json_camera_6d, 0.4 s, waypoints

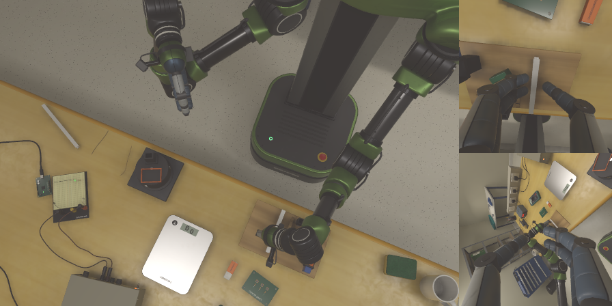R -106 -111 946, 19 89 41, -15 -39 91, 25, tips 0 -22 145, 12 21 147, -12 21 147. L 137 280 1264, 1 28 96, -92 -37 12, 21, tips 0 20 145, 12 -18 147, -12 -18 147. Base. Camera 2130, 0 -28 -96
{"right": {"position": [-0.106, -0.111, 0.946], "rotation": [-0.971, 0.231, -0.059, -0.147, -0.388, 0.910], "gripper": 0.025, "thumb": [0.000, -0.022, 0.145], "index": [0.012, 0.021, 0.147], "middle": [-0.012, 0.021, 0.147]}, "left": {"position": [0.137, 0.280, 1.264], "rotation": [-0.391, 0.883, -0.259, -0.920, -0.374, 0.116], "gripper": 0.021, "thumb": [0.000, 0.020, 0.145], "index": [0.012, -0.018, 0.147], "middle": [-0.012, -0.018, 0.147]}, "base": [0.000, 0.000, 0.000]}

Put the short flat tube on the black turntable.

{"right": {"position": [-0.106, -0.112, 0.946], "rotation": [-0.971, 0.231, -0.059, -0.147, -0.388, 0.910], "gripper": 0.026, "thumb": [0.000, -0.022, 0.145], "index": [0.012, 0.021, 0.147], "middle": [-0.012, 0.021, 0.147]}, "left": {"position": [0.143, 0.285, 1.283], "rotation": [-0.382, 0.881, -0.279, -0.924, -0.366, 0.108], "gripper": 0.022, "thumb": [0.000, 0.020, 0.146], "index": [0.012, -0.019, 0.147], "middle": [-0.012, -0.019, 0.147]}, "base": [0.000, 0.000, 0.000]}
